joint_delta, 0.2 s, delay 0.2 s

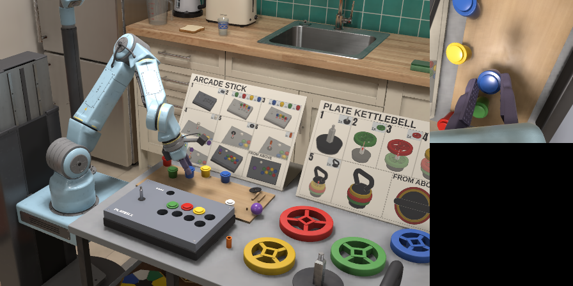R joints 104 -40 85 127 52 71 77, 469 90 64, 36 20 -91, 48 -88 0, 33. Torso joints 322. Camera 1314 -1195 912, -45 77 -44, 86 51 1

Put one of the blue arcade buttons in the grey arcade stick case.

R665493550377450552549492
